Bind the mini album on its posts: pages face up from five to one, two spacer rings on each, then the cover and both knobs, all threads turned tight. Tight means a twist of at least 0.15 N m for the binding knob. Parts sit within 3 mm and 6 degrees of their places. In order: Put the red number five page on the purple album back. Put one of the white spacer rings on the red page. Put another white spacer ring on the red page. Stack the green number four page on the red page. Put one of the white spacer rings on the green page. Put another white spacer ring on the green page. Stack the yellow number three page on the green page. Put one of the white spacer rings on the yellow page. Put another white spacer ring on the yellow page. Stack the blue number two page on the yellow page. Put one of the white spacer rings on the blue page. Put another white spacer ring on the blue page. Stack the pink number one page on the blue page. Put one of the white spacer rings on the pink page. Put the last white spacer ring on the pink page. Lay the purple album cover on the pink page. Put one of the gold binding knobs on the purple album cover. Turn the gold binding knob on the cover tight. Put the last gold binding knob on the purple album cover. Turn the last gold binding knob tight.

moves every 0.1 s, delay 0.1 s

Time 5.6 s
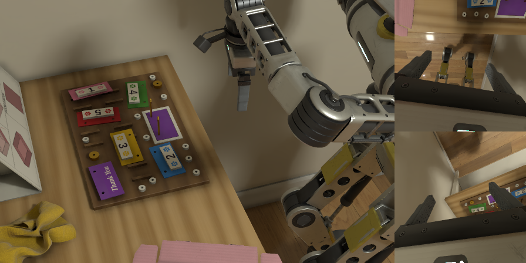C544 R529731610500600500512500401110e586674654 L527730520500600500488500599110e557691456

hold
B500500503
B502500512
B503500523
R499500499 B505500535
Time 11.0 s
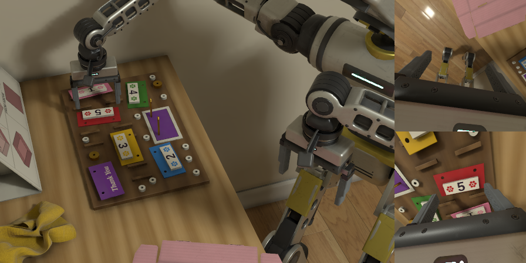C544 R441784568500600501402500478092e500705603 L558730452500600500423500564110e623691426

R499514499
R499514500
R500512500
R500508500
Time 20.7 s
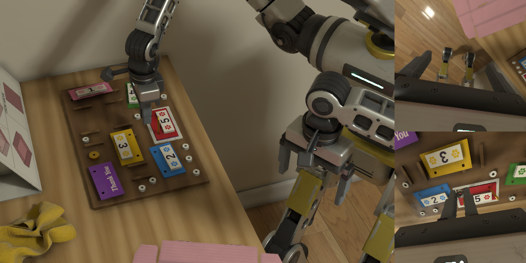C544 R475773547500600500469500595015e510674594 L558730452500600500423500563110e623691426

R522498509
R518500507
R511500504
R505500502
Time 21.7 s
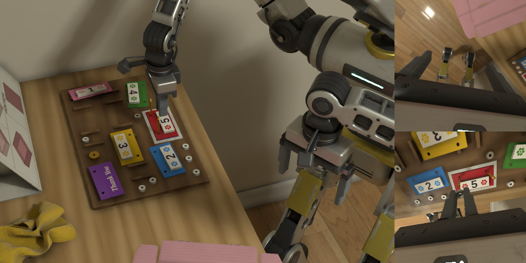C544 R483773550500600500469500595015e514671596 L558730452500600500423500564110e623691426

R494504498
R496504499
R498504499
R499504499
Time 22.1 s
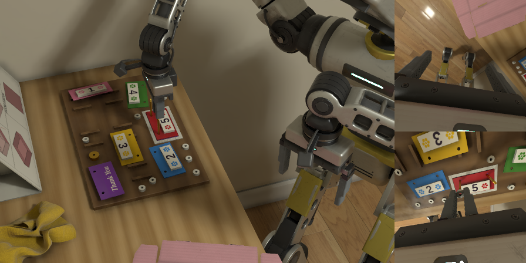C544 R482774549500600500469500595015e512673595 L558730452500600500423500564110e623691426

R499504500
R500504500
R500505500
R501509500
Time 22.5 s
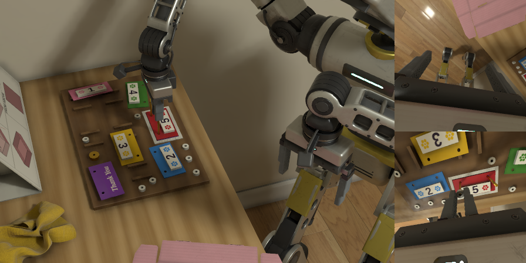C544 R482776549500600500469500595015e511673595 L558730452500600500423500564110e623691426

R500514500e493503493
R500519500
R500521500
R500521500
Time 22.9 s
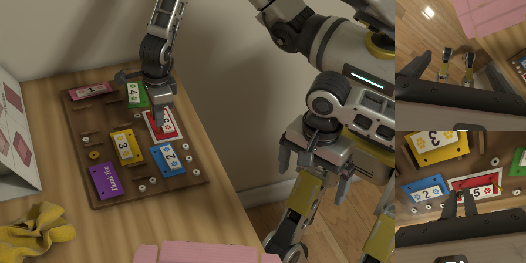C544 R482782549500600500469500595015e507676592 L558730452500600500423500563110e623691426

R500519500
R500513500
R500507500500501501510
R500503500
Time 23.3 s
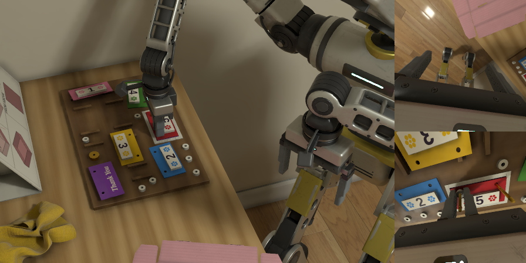C544 R482789549500600500469500595025e504679590 L558730452500600500423500564110e623691426

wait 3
R500500500
hold
hold
R500496500
R500490500
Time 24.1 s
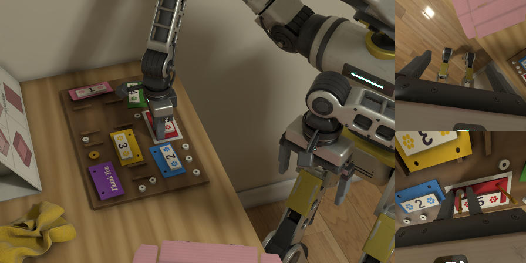C544 R482789549500600500469500595025e504679590 L558730452500600500423500564110e623691426

R500479500
R500470500
R500464500
R499465501
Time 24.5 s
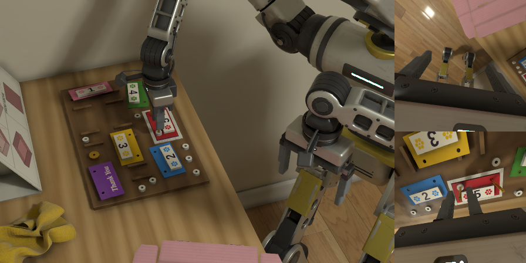C544 R482778549499600500469500595025e510673593 L558730452500600500423500563110e623691426

R495475506
R489488513
R481505522500499499500
R474520528
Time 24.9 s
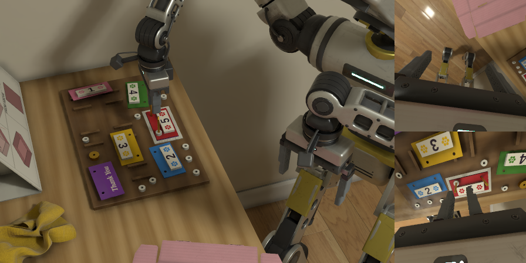C544 R476773556500600500469500595025e514673598 L558730452500600500423500563110e623691426

R473529530
R476530527
R484523518
R492513509
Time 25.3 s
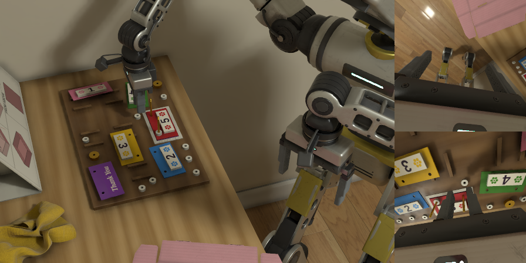C544 R467784566500600500468500595025e509682601 L558730452500600500423500564110e623691426

R497505503
hold
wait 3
R500501500
R500505500
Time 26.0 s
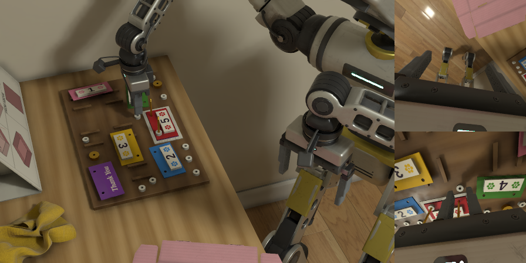C544 R467785566500600500469500595025e509682601 L558730452500600500423500563110e623691426

R500510500
R500514499
R501515500
R500510500
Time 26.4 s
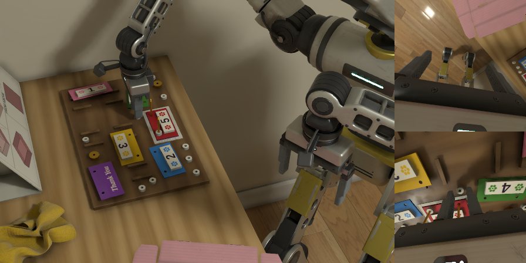C544 R467790566500600500469500595025e506686601 L558730452500600500423500564110e623691426

R500505500
hold
hold
R500500500500500500487
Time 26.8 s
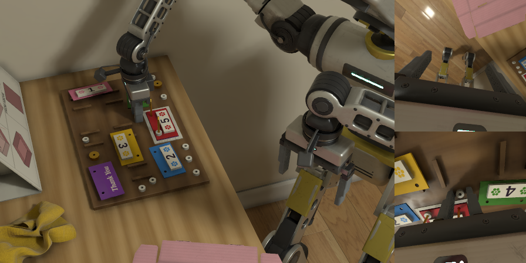C544 R467791566500600500469500595025e506686601 L558730452500600500423500564110e623691426

hold
R500501500
hold
hold
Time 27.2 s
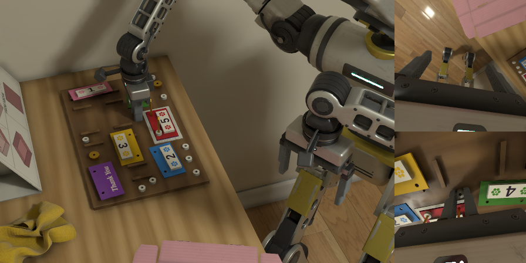C544 R467791566500600500469500595015e506686601 L558730452500600500423500564110e623691426

hold
R500495500
R500488500
R500476500
R501466500
R506461501
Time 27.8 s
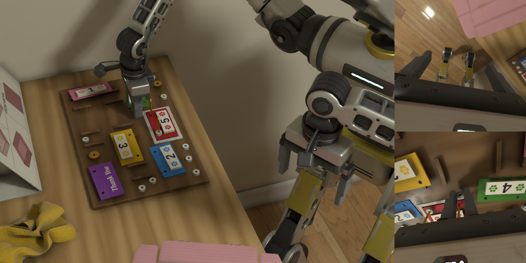C544 R467782566500600500469500595015e510681602 L558730452500600500423500563110e623691426

R513465501
R522477502
R527490503
R521499502
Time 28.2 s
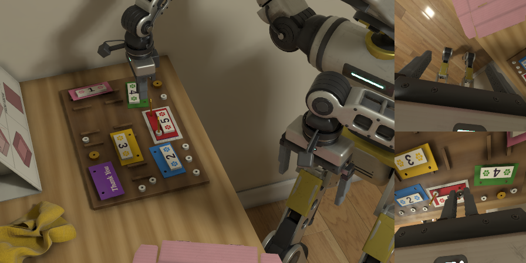C544 R475771567500600500469500595015e519672603 L558730452500600500423500563110e623691426

R510502501
R503502500
R501501500
R501501500
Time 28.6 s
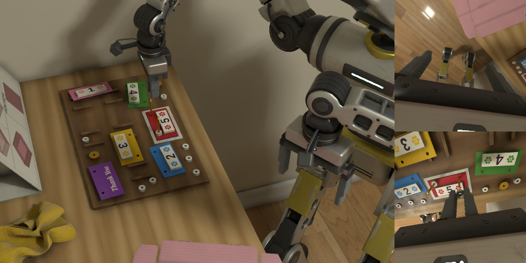C544 R478772567500600500469500595015e520671603 L558730452500600500423500564110e623691426

hold
hold
hold
R499501500
R497502499
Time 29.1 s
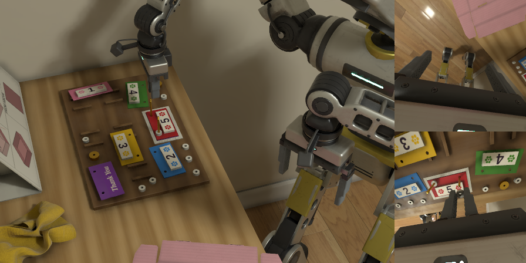C544 R478773567500600500469500595015e520671603 L558730452500600500423500564110e623691426

R495503498
R494504498
R495504499
R498503499
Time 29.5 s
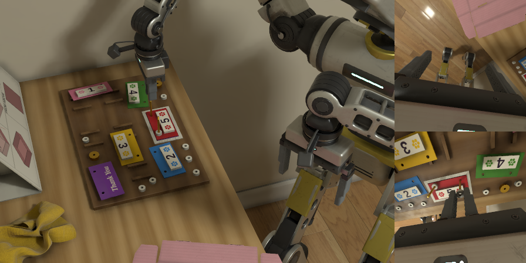C544 R476774566500600500469500595015e518673603 L558730452500600500423500564110e623691426

R499503500
R500504500
R500504500
R500505500
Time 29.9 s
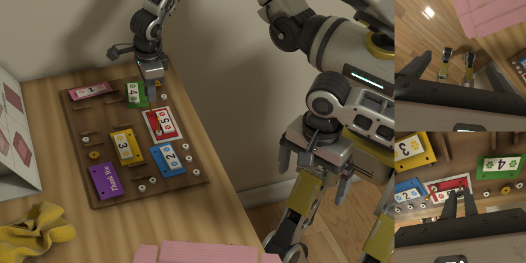C544 R476775566500600500469500595015e517673602 L558730452500600500423500563110e623691426

R500509500
R500515500
R500519500
R500521500
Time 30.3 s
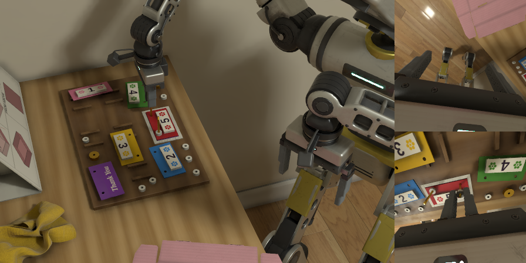C544 R476782566500600500469500595015e514676602 L558730452500600500423500564110e623691426

R500521500
R500519500
R500513500
R500507500499500500510
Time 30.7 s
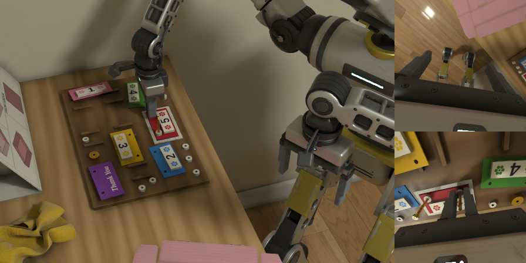C544 R476789566500600500469500595015e510680601 L558730452500600500423500564110e623691426

R500503500
R500501500500500500500
hold
R500500500
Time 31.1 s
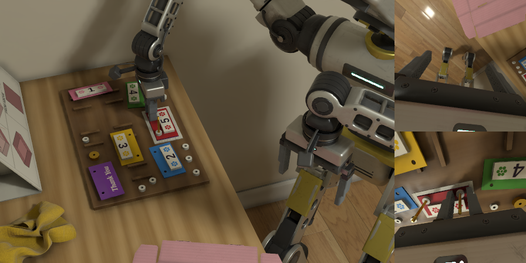C544 R476790566500600500469500595025e509681601 L558730452500600500423500564110e623691426

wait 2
R500496500
R500489500
R500478500
R500469500
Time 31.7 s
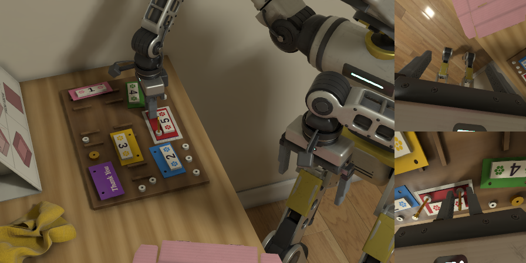C544 R476785566500600500469500595025e512678601 L558730452500600500423500564110e623691426

R500465501500497500500
R499468502500492500540
R497479505500479500540
R494490508500467500540
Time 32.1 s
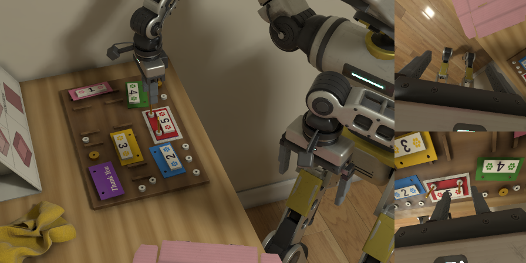C544 R476772567500600500455500589066e519673605 L558730451500600500423500564110e623691426

R492497511500457500526
R492500513500452500500
R492500513500450500500
R492500513501449500500
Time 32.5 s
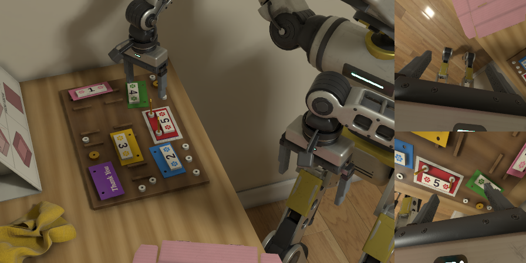C544 R472771573500600499406500533092e521679611 L558730452500600500423500564110e623691426

R492500513501449501500
R492501513500449500500
R492500514500449500500
R492500513500449500500
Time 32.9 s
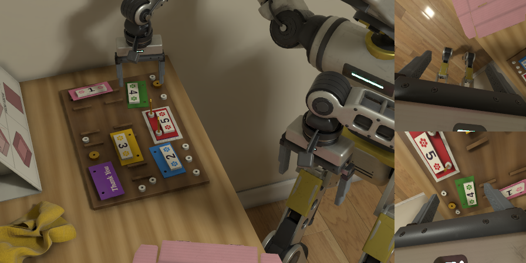C544 R469772578500600500405500468092e522685616 L558730452500600500423500564110e623691426

R492500513500449501500
R492503513501449500500
R492511513501449500500
R492519513501449500500
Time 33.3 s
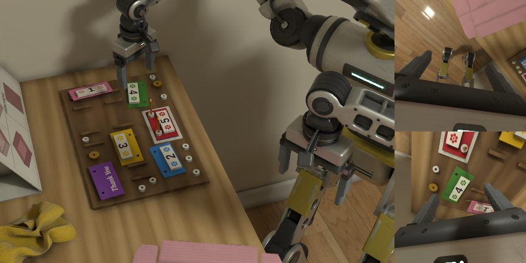C544 R466773584500600500452500412092e522689619 L558730452500600500423500564110e623691426

R492523512500453500500
R493521510500459500500
R496514507500472500500
R498505504500484501500
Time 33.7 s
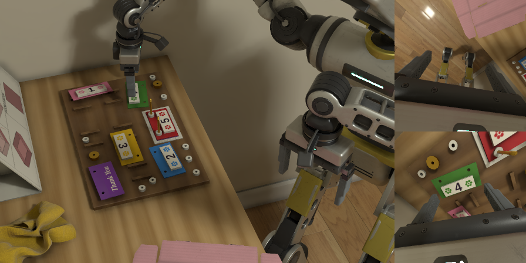C544 R463782589500600500511500401092e520694619 L558730452500600500423500564110e623691426

R499501502
hold
hold
hold
R500501500500500499500
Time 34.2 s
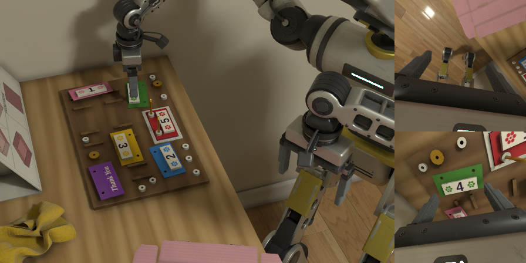C544 R463782589499600500514500401092e520694620 L558730452500600500423500563110e623691426

R500503500
R500508500
R501513501500500499500
R501516501
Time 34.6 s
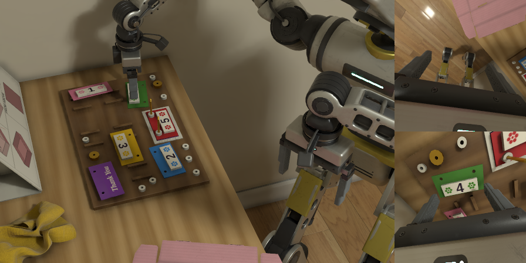C544 R463786589501600500514500401092e518696619 L558730452500600500423500564110e623691426

R500516500
R500512500
R500507500
hold
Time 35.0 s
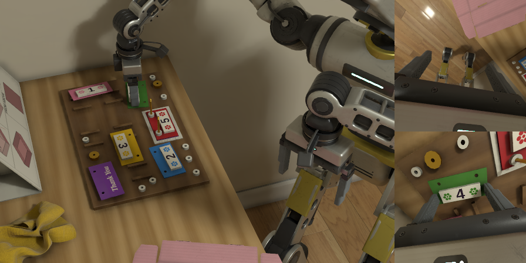C544 R463791589501600500514500401092e517697618 L558730452500600500423500564110e623691426

hold
R500500500500500500483
hold
hold
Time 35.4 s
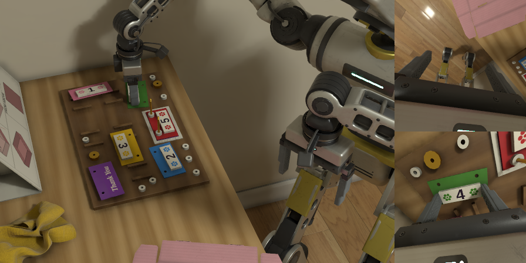C544 R463791589501600500514500401079e516697618 L558730452500600500423500564110e623691426

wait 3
R501496499500504500500
R503490497500509500500
R506478493500521500500
R510468489500534500500
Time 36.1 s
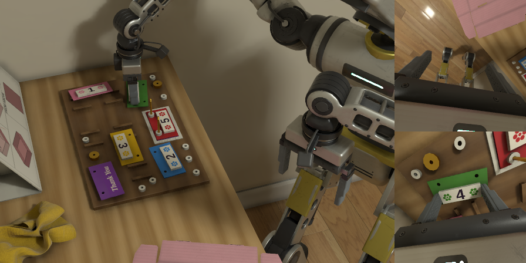C544 R464788588501600500504500400079e518695619 L558730452500600500423500563110e623691426

R513464487501543500500
R515467486500548500500
R515477485500550500500
R515488485500551500500
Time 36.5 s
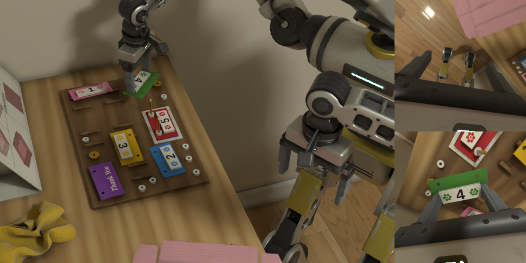C544 R469773583500600500443500418079e524686618 L558730452500600500423500564110e623691426

R515496484500551500500
R515499484500551500500e501489494
R515500485500551500500
R514500485499551500500
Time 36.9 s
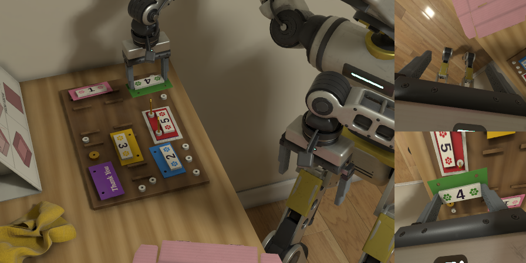C544 R476771576500600501402500478079e524680615 L558730452500600500423500564110e623691426

R514500485499551500500
R515500485500551500500
R515500485500550500500
R515500485500550500500
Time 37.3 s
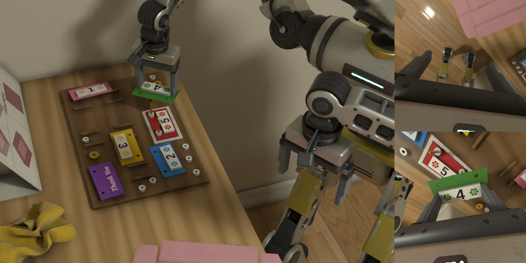C544 R483772568500600500418500558079e524674609 L558730452500600500423500563110e623691426

R514500486500547500500
R512500488500541500500
R508500492499527500500e501495494
R504500496500514500500e500502502
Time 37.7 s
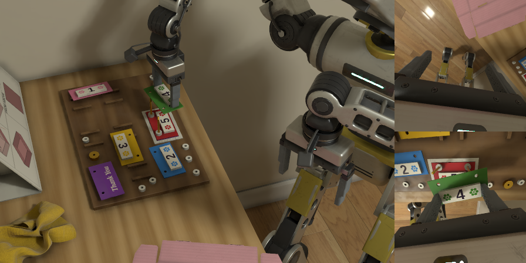C544 R487772563500600500463500593079e524669603 L558731451500600500423500563110e623691426

R501500498500506500500e499503503
R500500499500503500500
hold
hold
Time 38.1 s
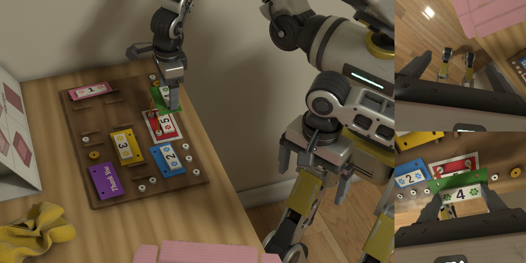C544 R488772563500600500469500595079e523669604 L558730452500600500423500564110e623691426

R499501499
R497501497
R495503494
R494504493500500501500
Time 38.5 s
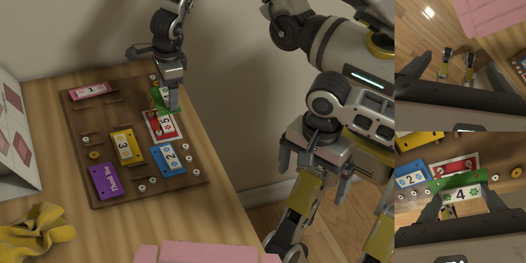C544 R487772562500600500469500595079e522670603 L558730452500600500423500564110e623691426

R495504494
R497503497
R499503499
R500503500
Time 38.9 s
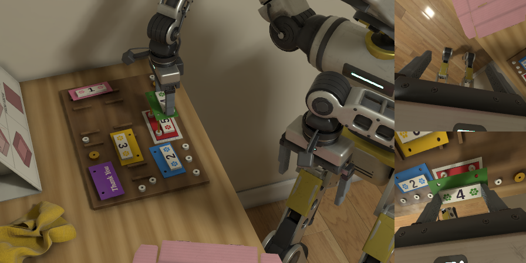C544 R485774560499600500469499595079e519671602 L558730452500600500423500564110e623691426

R501504500
R500505500
R500508500
R500511500
